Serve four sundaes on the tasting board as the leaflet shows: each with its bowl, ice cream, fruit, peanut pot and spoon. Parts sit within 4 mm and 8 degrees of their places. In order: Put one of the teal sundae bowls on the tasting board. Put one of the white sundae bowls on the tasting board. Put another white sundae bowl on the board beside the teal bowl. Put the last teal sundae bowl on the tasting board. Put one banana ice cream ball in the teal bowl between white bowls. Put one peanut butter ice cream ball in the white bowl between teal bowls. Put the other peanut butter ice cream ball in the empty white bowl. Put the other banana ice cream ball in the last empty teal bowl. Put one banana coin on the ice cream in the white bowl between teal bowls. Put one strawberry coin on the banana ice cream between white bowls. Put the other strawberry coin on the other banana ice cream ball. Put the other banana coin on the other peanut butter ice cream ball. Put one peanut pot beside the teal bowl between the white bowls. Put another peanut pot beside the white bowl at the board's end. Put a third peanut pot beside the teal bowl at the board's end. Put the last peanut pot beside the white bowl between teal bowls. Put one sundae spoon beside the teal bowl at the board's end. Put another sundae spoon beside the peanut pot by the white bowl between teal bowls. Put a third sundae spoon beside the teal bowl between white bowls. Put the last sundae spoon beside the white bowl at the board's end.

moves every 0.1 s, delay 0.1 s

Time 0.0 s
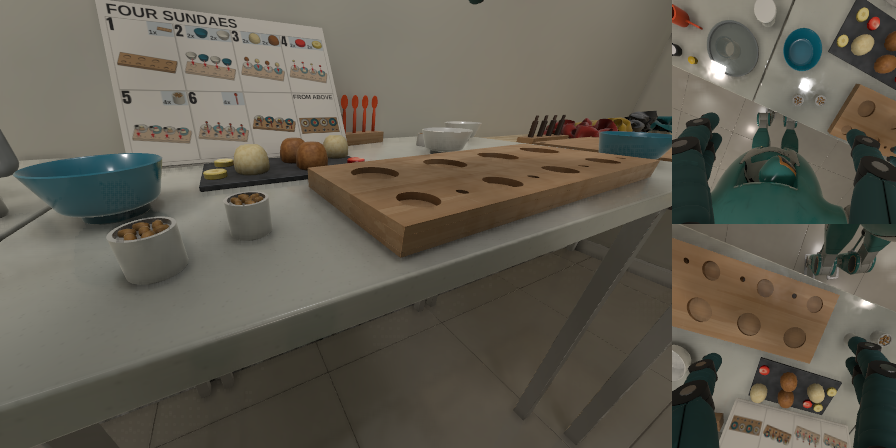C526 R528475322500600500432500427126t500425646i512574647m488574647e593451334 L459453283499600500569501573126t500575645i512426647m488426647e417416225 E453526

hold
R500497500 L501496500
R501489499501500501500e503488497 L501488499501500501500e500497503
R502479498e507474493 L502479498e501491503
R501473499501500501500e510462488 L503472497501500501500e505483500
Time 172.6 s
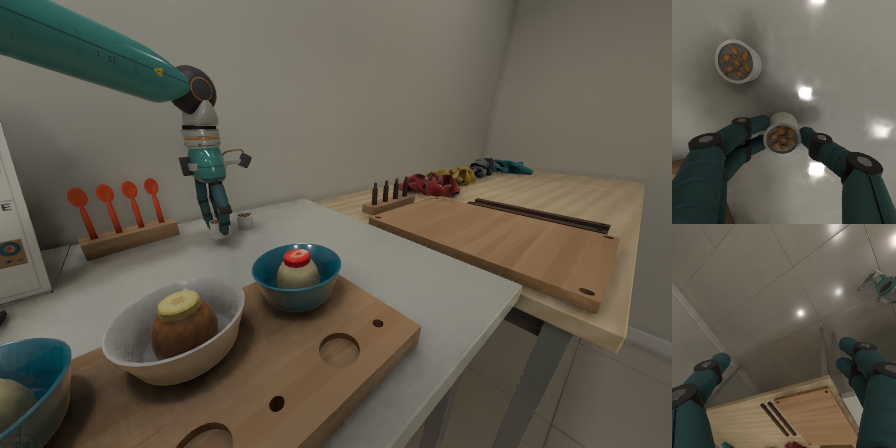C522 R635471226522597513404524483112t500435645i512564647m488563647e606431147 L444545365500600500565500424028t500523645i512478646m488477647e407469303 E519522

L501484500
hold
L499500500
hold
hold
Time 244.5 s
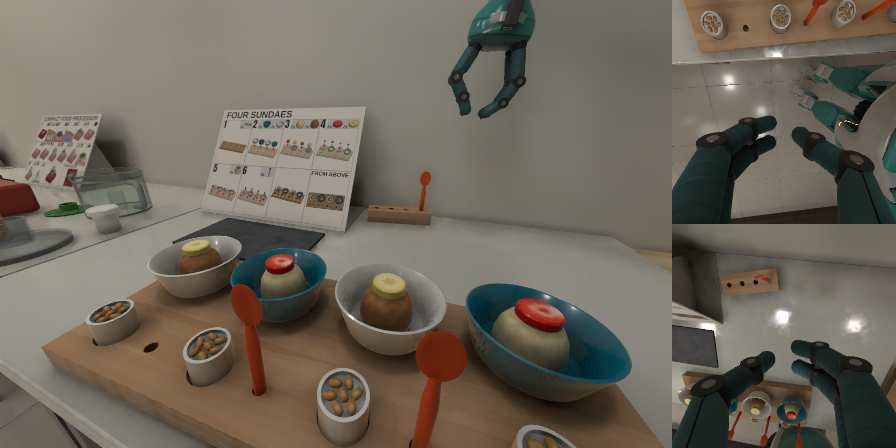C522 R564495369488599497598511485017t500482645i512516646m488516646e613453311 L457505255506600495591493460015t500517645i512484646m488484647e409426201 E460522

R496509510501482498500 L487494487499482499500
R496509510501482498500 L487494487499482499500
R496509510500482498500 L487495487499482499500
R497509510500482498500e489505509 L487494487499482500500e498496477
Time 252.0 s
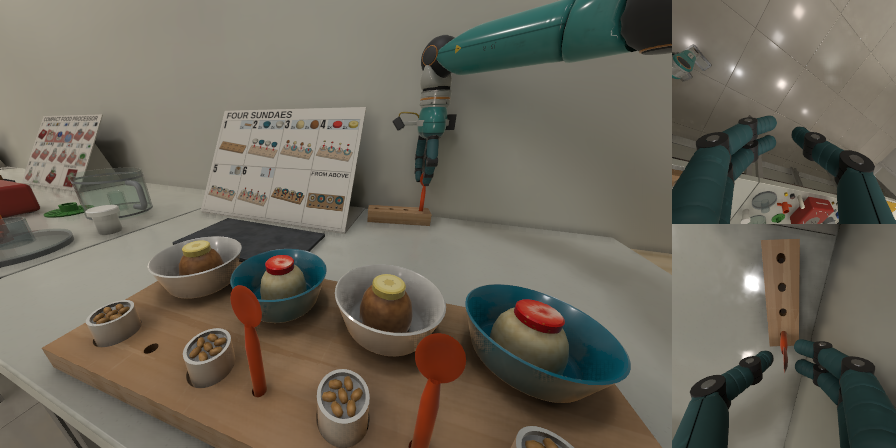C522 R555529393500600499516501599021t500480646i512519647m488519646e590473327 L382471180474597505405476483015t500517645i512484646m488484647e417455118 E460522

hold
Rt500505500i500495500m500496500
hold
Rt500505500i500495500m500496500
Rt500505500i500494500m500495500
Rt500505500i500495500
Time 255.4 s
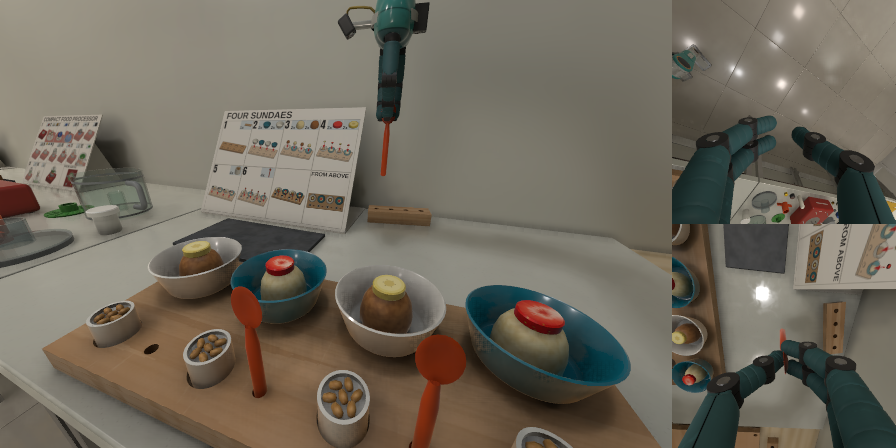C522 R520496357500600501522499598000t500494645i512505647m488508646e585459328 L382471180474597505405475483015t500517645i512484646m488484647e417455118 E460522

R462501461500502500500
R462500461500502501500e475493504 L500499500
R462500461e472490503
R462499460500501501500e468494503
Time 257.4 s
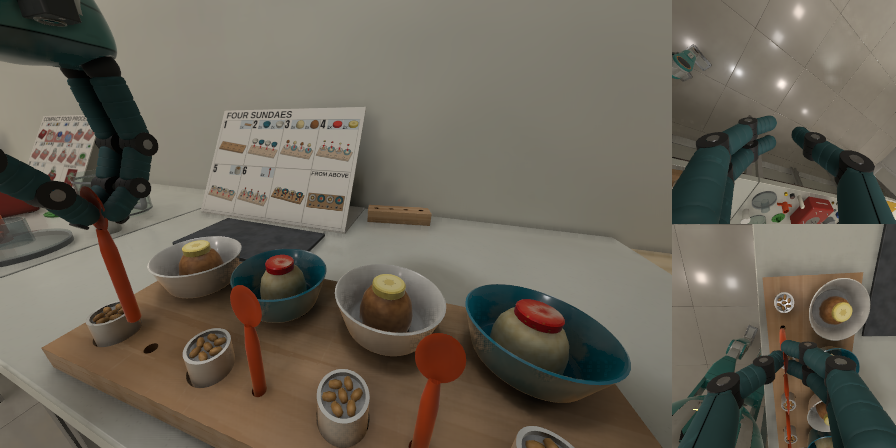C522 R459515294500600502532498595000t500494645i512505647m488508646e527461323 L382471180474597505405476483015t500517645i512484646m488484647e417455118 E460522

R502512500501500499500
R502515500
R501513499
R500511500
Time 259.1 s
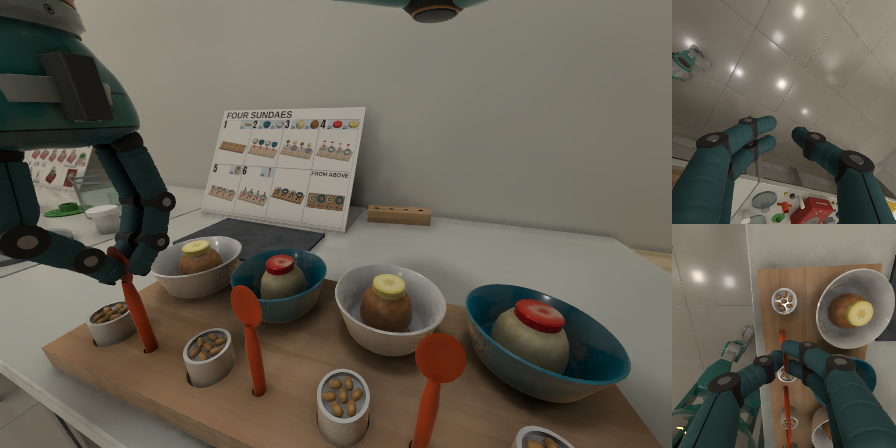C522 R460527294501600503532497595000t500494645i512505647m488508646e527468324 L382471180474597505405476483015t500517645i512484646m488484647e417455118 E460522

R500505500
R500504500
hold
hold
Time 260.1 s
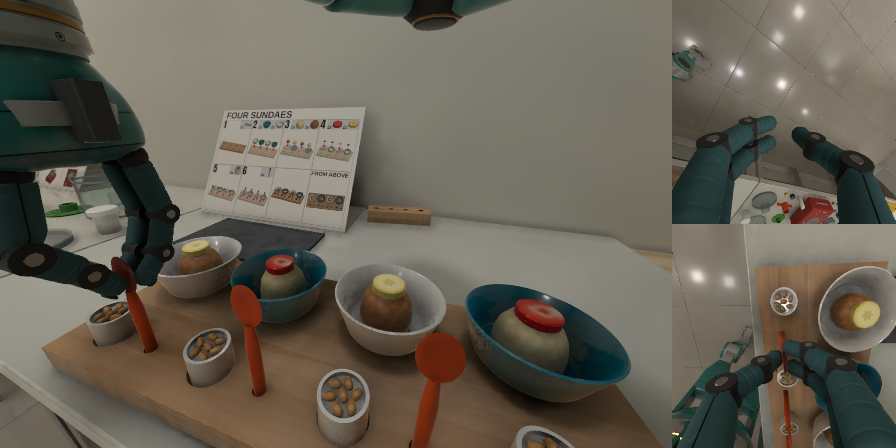C522 R460529294501600503532497595001t500490646i512507647m488510646e527468324 L382471180474597505405476483015t500517645i512484646m488484647e417455118 E460522

Rm500507500
Rm500504500
hold
Ri500501500
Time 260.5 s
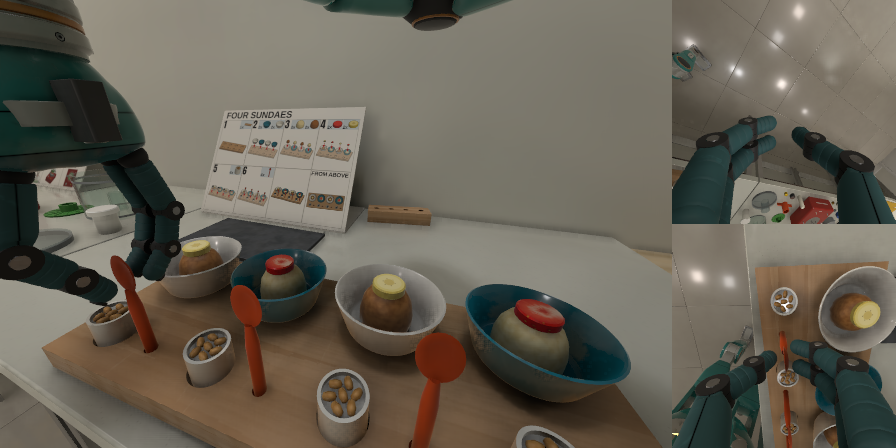C522 R460529294501600503532497595015t500484646i512515647m488516647e527468324 L382471180474597505405476483015t500517645i512484646m488484647e417455118 E460522

hold
hold
R500495500t500492500i500508500m500508500
R500489500t500484500i500516500m500516500
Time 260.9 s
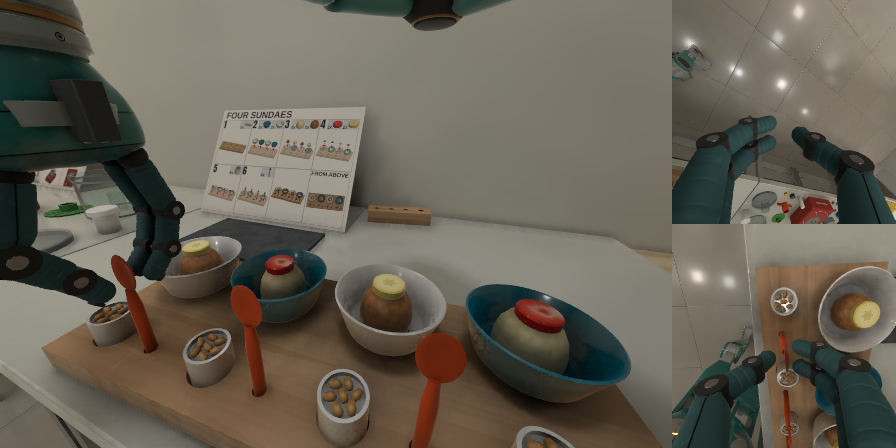C522 R460529294501600503532497595017t500483646i512516647m488516647e527468324 L382471180474597505405476483015t500517645i512484646m488484647e417455118 E460522

R500485500t500484500i500516500m500516500
R501481499
R503472495
R507463490
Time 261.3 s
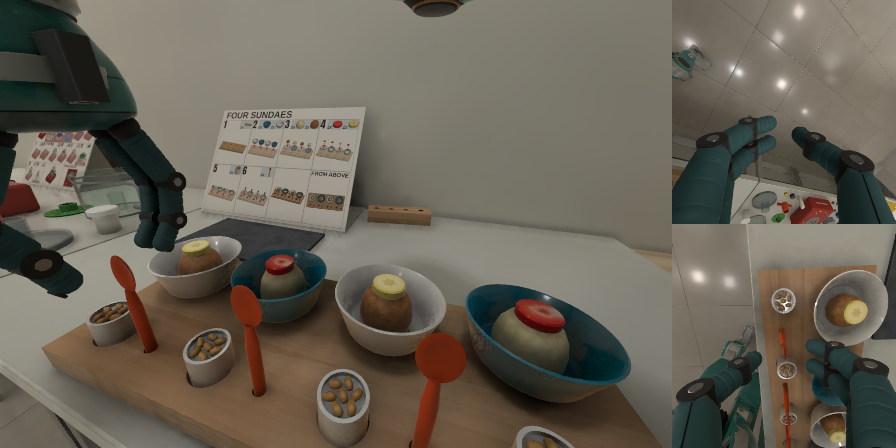C522 R461521293501600503532497595049t500466646i512532647m488532647e528463324 L382471180474597505405476483015t500517645i512484646m488484647e417455118 E460522

R511459484 L500500500
R515460479
R516460477
R515461478499500499500e503474494
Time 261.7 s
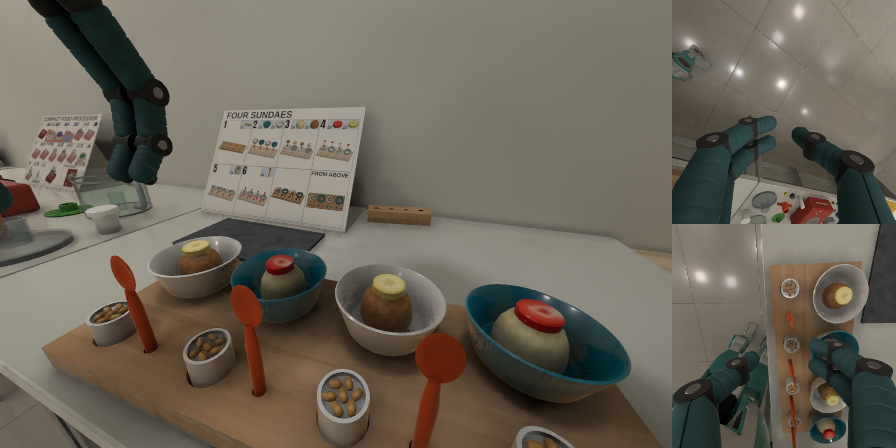C522 R465506287501600503532497595051t500466646i512533647m488533647e529456323 L382471180474597505405476483015t500517645i512484646m488484647e417455118 E460522

R514466481
R511472484
R506484491
R502495497
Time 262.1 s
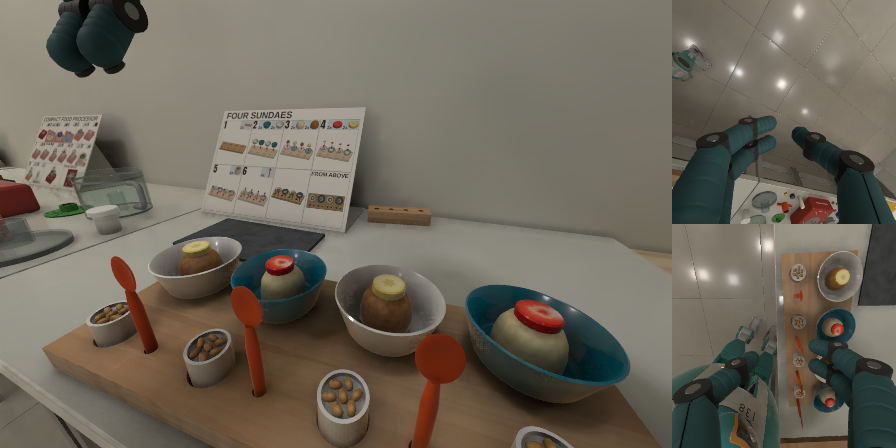C522 R471491278501600503532497595051t500466646i512533647m488533647e530446320 L382471180474597505405476483015t500517645i512484646m488484647e417455118 E460522

hold
hold
hold
hold
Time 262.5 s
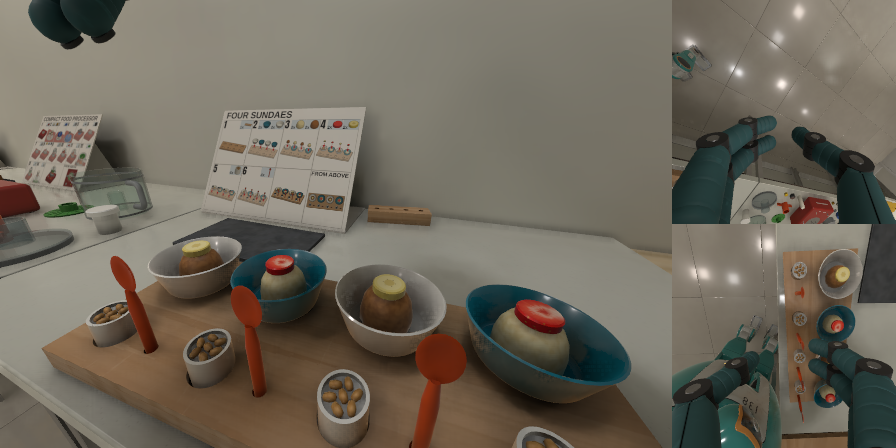C522 R472489278502600503532497595051t500466646i512533647m488533647e530445320 L382471180474597505405476483015t500517645i512484646m488484647e417455118 E460522

hold
hold
hold
hold
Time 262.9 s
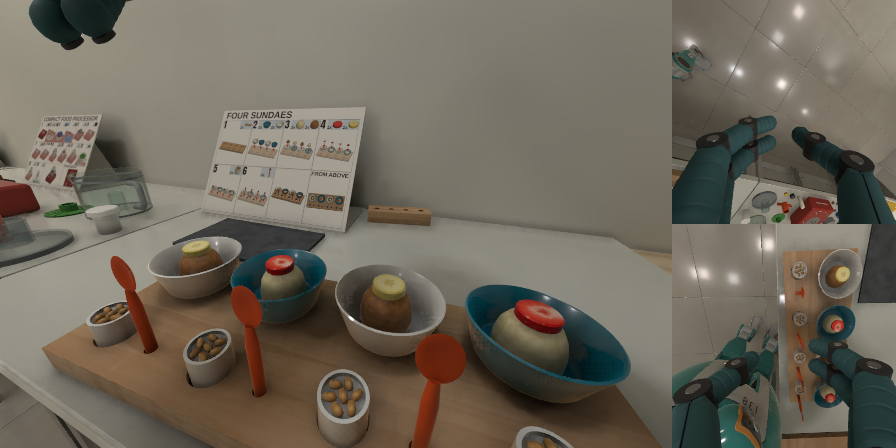C522 R472489278502600503532497595051t500466646i512533647m488533647e530445320 L382471180474597505405476483015t500517645i512484646m488484647e417455118 E460522

done
